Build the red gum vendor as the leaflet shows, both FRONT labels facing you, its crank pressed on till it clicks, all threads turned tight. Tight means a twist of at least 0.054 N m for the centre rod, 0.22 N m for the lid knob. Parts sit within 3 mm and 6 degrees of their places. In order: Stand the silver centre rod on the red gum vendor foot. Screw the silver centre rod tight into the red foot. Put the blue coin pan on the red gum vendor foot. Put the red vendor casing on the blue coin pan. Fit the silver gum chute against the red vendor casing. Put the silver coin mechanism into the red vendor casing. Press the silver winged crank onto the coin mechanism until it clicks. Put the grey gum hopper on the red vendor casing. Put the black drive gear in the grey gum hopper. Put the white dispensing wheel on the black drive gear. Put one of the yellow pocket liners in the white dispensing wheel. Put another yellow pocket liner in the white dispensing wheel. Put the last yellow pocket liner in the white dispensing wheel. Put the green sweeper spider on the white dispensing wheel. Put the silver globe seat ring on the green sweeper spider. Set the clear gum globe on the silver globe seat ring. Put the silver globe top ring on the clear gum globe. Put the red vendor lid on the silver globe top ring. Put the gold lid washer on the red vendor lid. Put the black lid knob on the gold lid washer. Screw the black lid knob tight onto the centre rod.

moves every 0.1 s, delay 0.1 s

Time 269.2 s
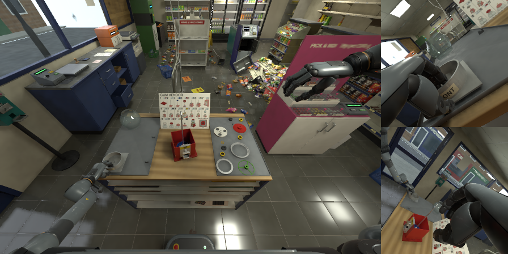C546 R591558347461591509410459518033t517522624i526571625m506571625r487540567e620570268 L370692345500591542499542409023t517473623i525433624m506434625r487460567e400609238 E500546

Lt500498500i500502500m500503500
Lt500496500i500504500m500505500
Lm500505500
Lt500496500i500504500m500505500
Lt500497500i500504500m500505500
Lt500497500i500504500m500505500
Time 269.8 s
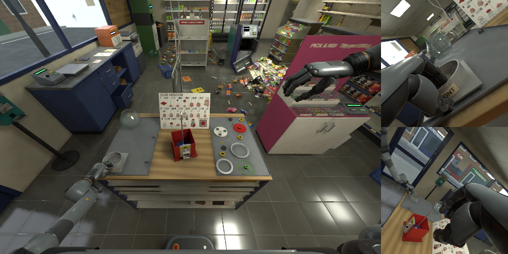C546 R591558347461591509410459518033t517522624i526571625m506571625r487540567e620570268 L370692344500591542499542409015t517469623i525437624m506439625r487460567e400609238 E500546

Lt500497500i500504500m500505500
Lt500501500i500505500m500500499
Li500505500m500499499
Lt501487496i500505498m500508496r500500498
Lt503474490i499511495m500514494r500500497
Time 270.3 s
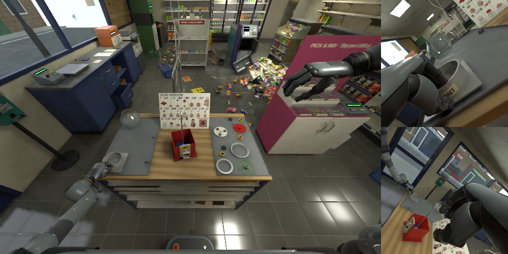C546 R591558347460591509410459518033t517522624i526571625m506571625r487540567e620570268 L370692345500591542499542409010t517468624i524442625m506441625r487460567e399609238 E500546

Lt505464483i499516492m500518491
Lt505466484m500518491r500500497
Lt504473487r500500497
Lr500500497
Lr500500497
